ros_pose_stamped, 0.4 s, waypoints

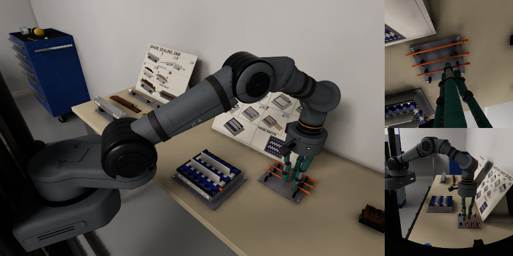R 682 -102 44, 0 0 -100, 80 -60 0, 24. Base. Camera 188 -461 589, 31 78 -55, 93 -38 -1
pose: {position: {x: 0.6821, y: -0.1015, z: 0.0436}, orientation: {x: 0.895, y: 0.446, z: -0.002, w: 0.000}}
gripper: {position: 0.0236}
base: {forward: 0.0000, left: 0.0000, turn_left: 0.000}

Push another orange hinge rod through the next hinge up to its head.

pose: {position: {x: 0.6830, y: -0.1019, z: 0.0310}, orientation: {x: 0.895, y: 0.446, z: -0.001, w: 0.000}}
base: {forward: 0.0000, left: 0.0001, turn_left: 0.000}
